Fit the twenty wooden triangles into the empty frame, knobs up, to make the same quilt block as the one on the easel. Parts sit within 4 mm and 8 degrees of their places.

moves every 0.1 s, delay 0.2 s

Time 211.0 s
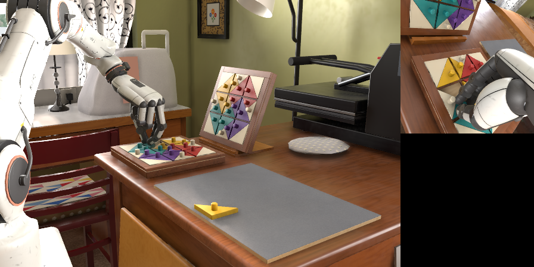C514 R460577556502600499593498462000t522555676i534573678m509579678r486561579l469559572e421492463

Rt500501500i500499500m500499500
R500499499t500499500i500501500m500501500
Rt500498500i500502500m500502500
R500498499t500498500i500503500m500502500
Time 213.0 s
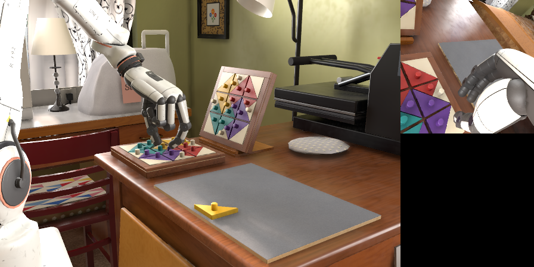C514 R479567510502600500592498462029t522542676i534591678m509592678r486557593l470555584e424466424

R522499445
R522499445
R522499445499501499500
R522500445
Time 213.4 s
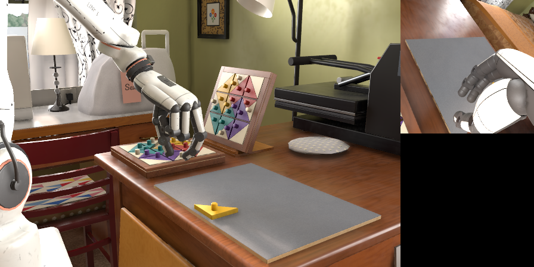C514 R488567487502600500592498462029t522542676i534591678m509592678r486557593l470555584e421462406

R522501445
R522504446499501500500
R522506447
R520508452
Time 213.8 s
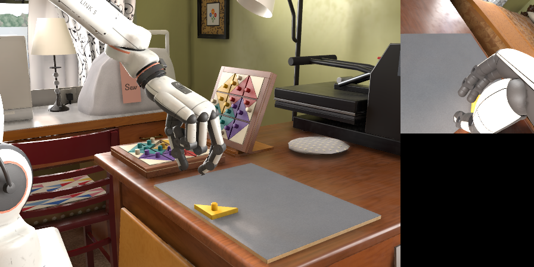C514 R498568463501600500592499461029t522542676i534591678m509592678r486557593l470555584e415462391

R516508461
R512507473
R507505485
R503503493
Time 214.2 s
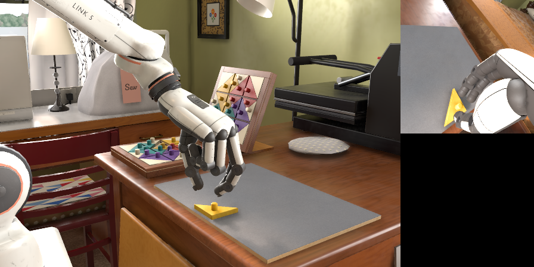C514 R505572446501600500592499461029t522542676i534591678m509592678r486557593l470555584e408462386

R502501498499501499500
R501499500
hold
hold
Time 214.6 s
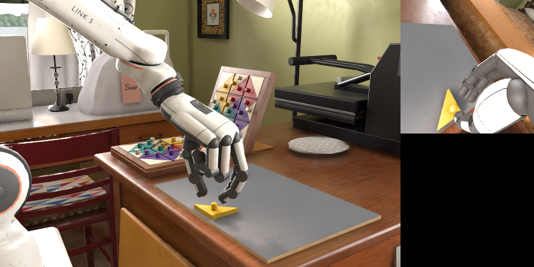C514 R506573444502600499592498460029t522542676i534591678m509592678r486557593l470555584e408462386

hold
hold
R501500499
hold
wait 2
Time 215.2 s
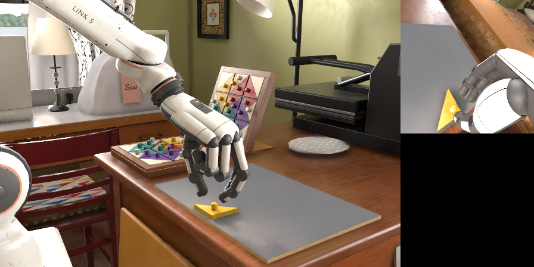C514 R506573444502600499592497460029t522542676i534591678m509592678r486557593l470555584e409462387

R500505503t499504500i500496500m500495500
R500510506
R500513505t500504500i500496500m500495500
R499512503t500504500i500496500m500495500
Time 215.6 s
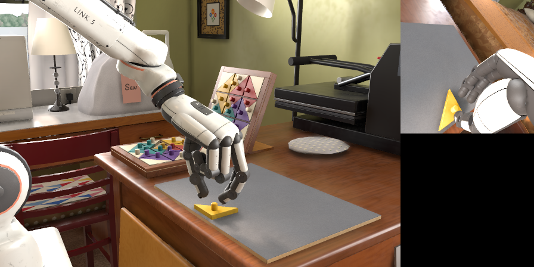C514 R506575446502600499592497460022t521545676i534588678m509588678r486557593l470555584e410462388

R499509501i500496500m500495500
R500506500t500504500i500496500m500495500
R500503499t500504500i500496500m500495500
R500502499t500504500i500495500m500495500
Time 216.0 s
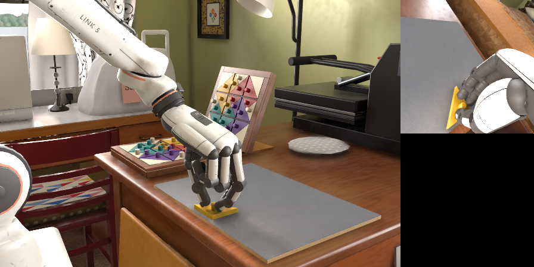C514 R506579447502600499592497460013t521549676i534584678m509582678r486557593l470555584e413462391

Rt500505500i500495500m500499500
Rt500504500i500495500
Rt500499500i500495500
Rt500502499i499500500m500498499
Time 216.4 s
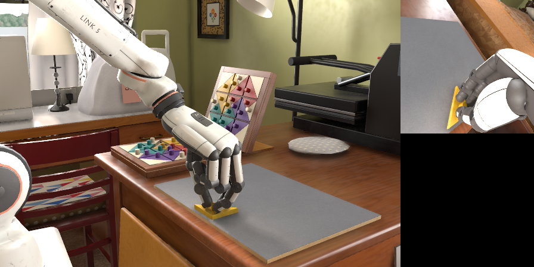C514 R506579447502600499592498460005t521552677i534577678m509580679r486557593l470555584e412462390

Rt501505498i499500499m500496498r500501499l500500499
Rt501509498i499498499m500494498r500500496l501500496
R500500499t501510498i499496499r500500496l501501496
R500493499r500500496l501501496
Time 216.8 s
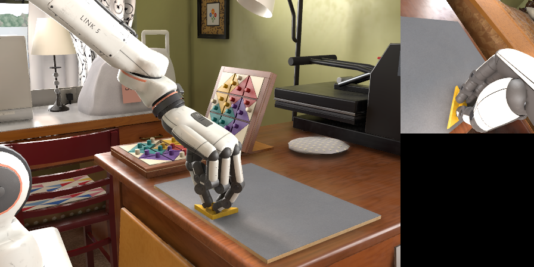C514 R506579447502600499592498460003t521553676i533576678m509579678r486557592l470555583e413462391

R500485500t501510497m499494497r500500496l501501496
R499478504500498499500m499493497r500500496
R497477510500496500500t500509497r499501496l500501497
R492479524500490500500r499501496l500501497
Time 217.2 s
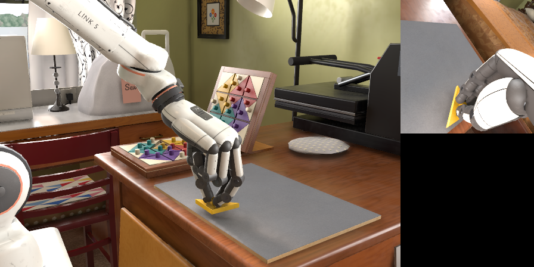C514 R506574447503600499592497461001t522555676i533576678m509579678r486557586l471557578e410462388

R488483538499484500500
R484489549499480500500r500501497l500501497
R482494556500477501500
R481498558501476501500
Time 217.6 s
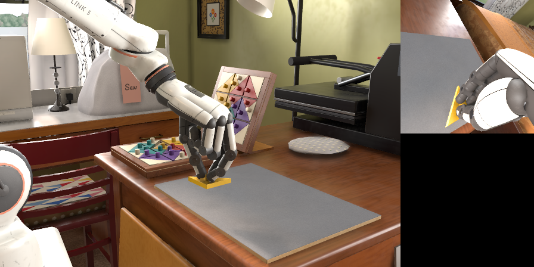C514 R501566463504600498598496481001t522555676i533575678m509579678r486558582l470558574e411462387

R481499559502475501500r500502499l500501499
R481500559502475501500
R481500560502475501500
R481500559502476501500t499509497r499502499
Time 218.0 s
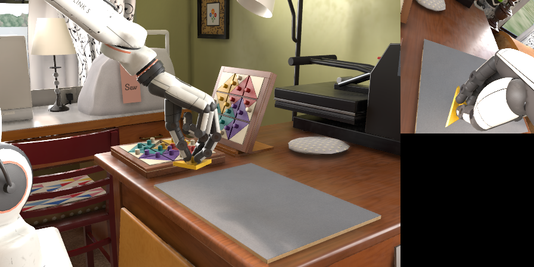C514 R492566489504600499598497518001t522555676i533575678m509579678r486560580l469560572e416461393

R481499559502475501500
R482499559502475501500
R482499559502475501500
R481501559502476501500
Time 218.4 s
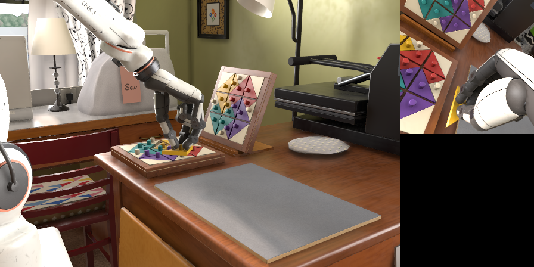C514 R484566515503600499585498552001t521554676i533575678m509579678r486561579l469560572e421462405

R481502559503476501500
R482503558503476501500
R483504555502477500500
R486505545502481500500
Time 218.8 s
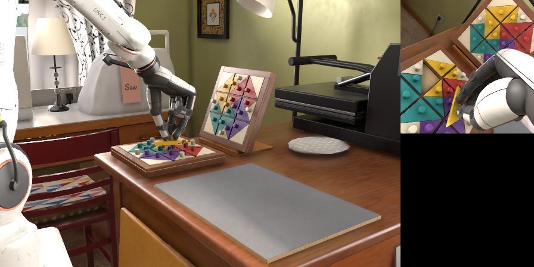C514 R475567541502600500561498579001t521554676i533575678m509579678r486561579l469560572e426465420

R489505535503485501500
R494503521503491501500
R498502510502496501500
R499501503502499501500
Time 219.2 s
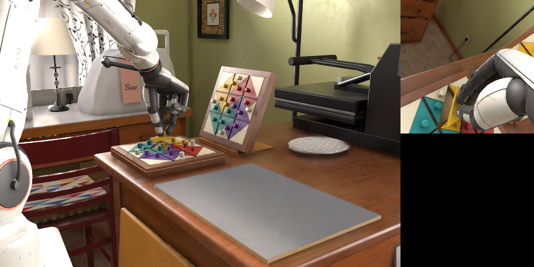C514 R470569557502600501542498591001t521554676i533575678m509579678r486561579l469560572e429469431

R500500500
hold
hold
hold
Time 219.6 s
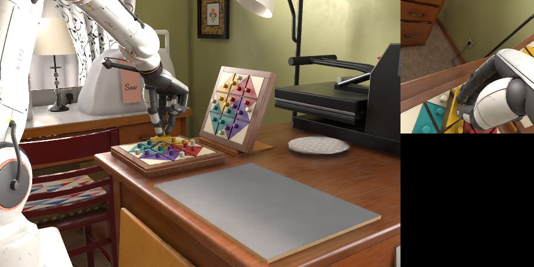C514 R470570558502600503541497591001t521554676i533575678m509579678r486561579l469560572e430470432

Rt498508497
R500498498
hold
hold
hold
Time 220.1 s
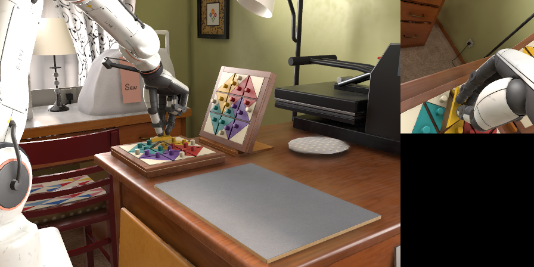C514 R470570558501600503541497591002t521554676i533575678m509579678r486561579l469560572e430469431

R499500499500499500500
R498502499498498499500
R498504499497497499500
R498504499498497499500
R499505498498498500500
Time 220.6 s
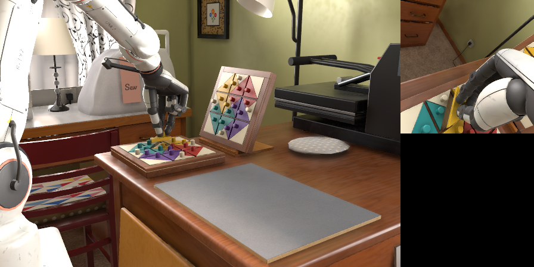C514 R470571558502600501539498592002t521554676i533575678m509579678r486561579l469560572e430470432

R499505498498499500500
R499505499
R499504499
R499503498499500499500
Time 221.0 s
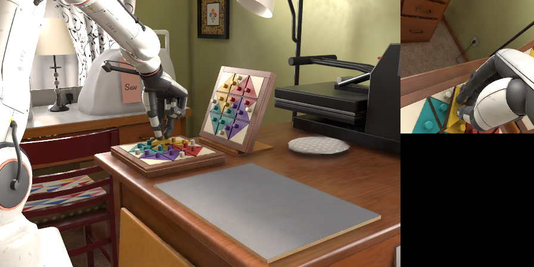C514 R469573557503600498537501593002t521554676i533575678m509579678r486561579l469560572e430471434

R498501498
R498500498499500499500
R499500498
R499500501
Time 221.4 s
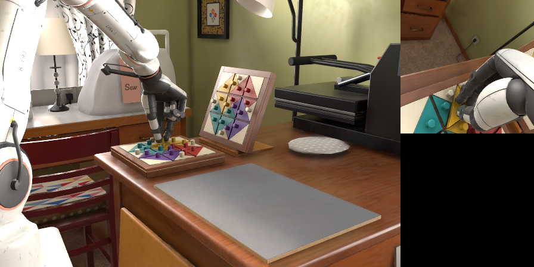C514 R469575557504600497537502593002t521554676i533575678m509579678r486561579l469560572e430471434

R499500503
R499499504
R500500501502500501500
R501501498504500502500i500499499
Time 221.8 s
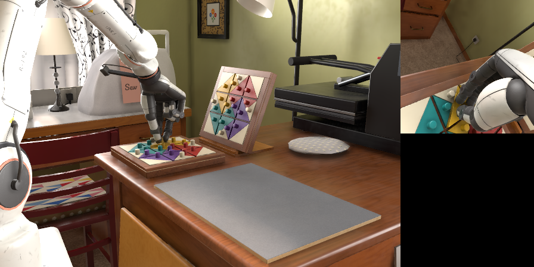C514 R469575558504600496537502593002t521554676i533575678m509579678r486561579l469560572e430471436

R501502496505500502500
R501503496504500502500
R501502497
R501500498501500500500
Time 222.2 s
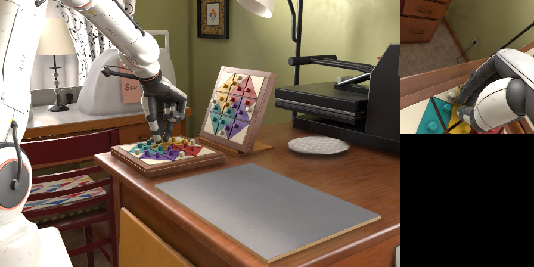C514 R469576558502600501537498593002t521553676i533574677m509578678r486561579l469560572e430471434

hold
hold
R500499499t499508498m500495498
Rt500503499i500499500m500498499
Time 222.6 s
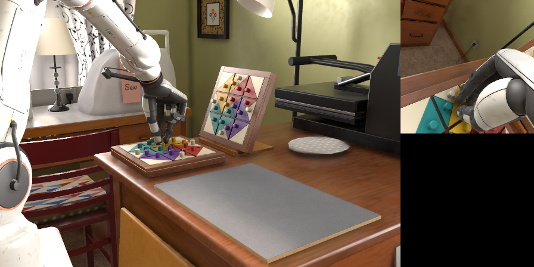C514 R469576557501600502537497593003t521553676i533575677m509579678r486561579l469560572e430470433

R500498499t500499500i500501500m500501500
Rt500499500m500501500
R500497499t500498500i500502500m500502500
R499495499t500498500i500503500m500502500
R499487499t500495500i500507500m500506500r500499501l500499501
R500479498t500490500i500513501m500511500r500498506l501497504
R501471495500499500500t500492500i500512501r500498505l502496506
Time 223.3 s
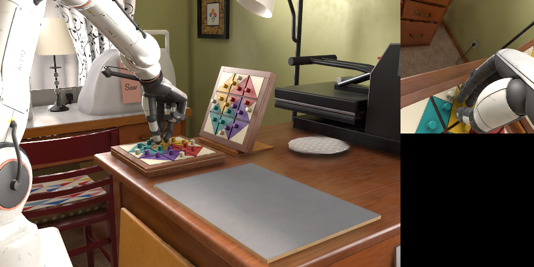C514 R469574557501600502537497593010t521549676i533579677m509582678r486561580l469559572e430470432

R503468489500497500500r500498509l501498507
R507465477500495501500
R512466463500493501500r500499507l500500502
R515468451500490501500r500500503l501500502
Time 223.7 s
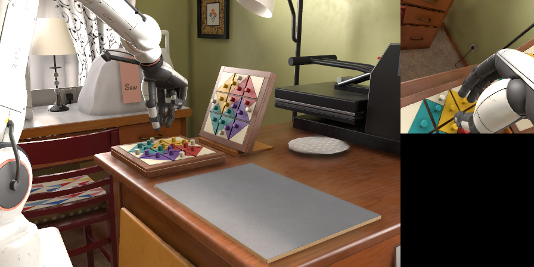C514 R471561552501600503533497594028t521542676i533591678m509592678r486558590l469556580e429467425

R517470445499489501500r500500502l501500502
R518474444499488501500r500500501l501500503
R517479447499489501500
R514484454499491500500
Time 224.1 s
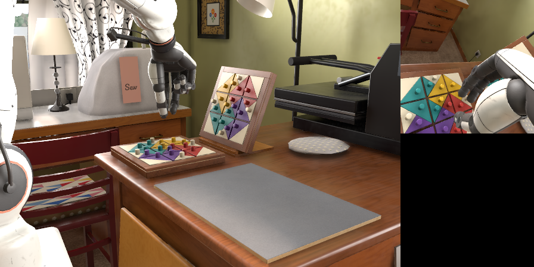C514 R478548530501600504517496598029t521541676i533591678m509592678r486557593l470556583e424462407

R511488464498493500500l500500501
R507494478498495501500
R504498489
hold
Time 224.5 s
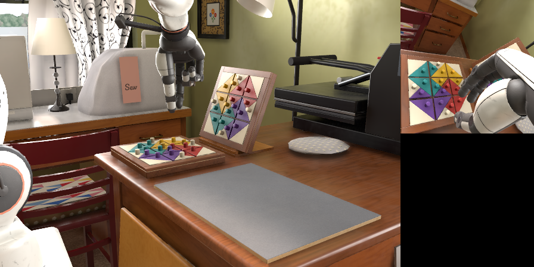C514 R482542515500600504506496600029t521541676i533591678m509592678r486557594l470556584e421461400

hold
R500500498
hold
hold
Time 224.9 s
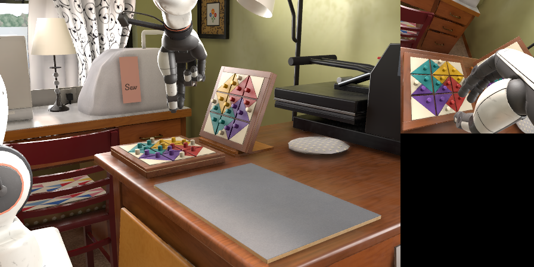C514 R483542514500600503506497600029t521541676i533591678m509592678r486557594l470556585e421461400

hold
hold
hold
hold
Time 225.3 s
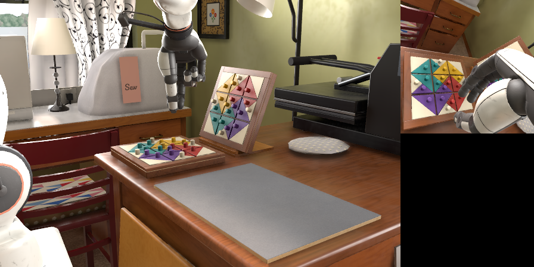C514 R483542514500600503506497600029t521541676i533591678m509592678r486557594l470556585e421462400

hold
hold
hold
hold
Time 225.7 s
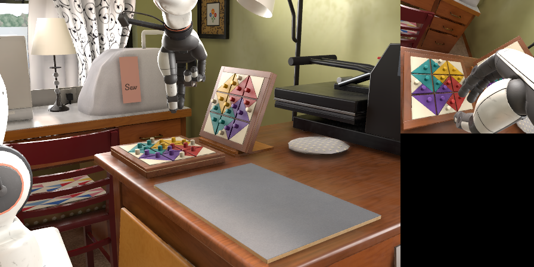C514 R483542514500600503506497600029t521541676i533591678m509592678r486557594l470556585e421462400

done
